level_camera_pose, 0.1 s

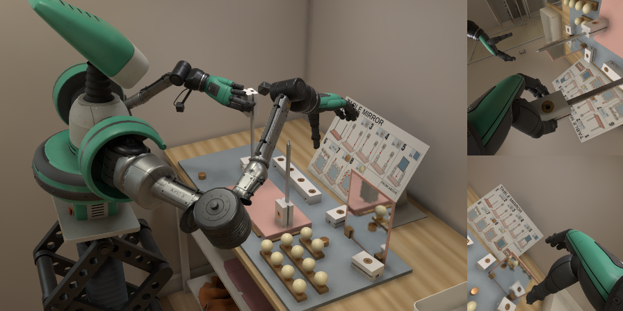R 228 610 1205, 31 94 14, 67 -32 67, 96, tips 15 -12 123, 21 106 124, 4 106 125, -13 107 122, -28 104 102. L 25 676 1535, 83 39 39, -42 -1 91, 42, tips 15 -17 124, 24 -75 125, 6 -74 125, -10 -42 56, -22 -42 51. Base. Camera 1026, -1 49 87, 100 2 0
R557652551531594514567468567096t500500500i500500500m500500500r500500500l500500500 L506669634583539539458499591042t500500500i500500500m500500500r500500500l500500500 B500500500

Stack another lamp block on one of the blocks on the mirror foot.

L506671634583540539458499591028t502478496i499511498m500511497r500501501
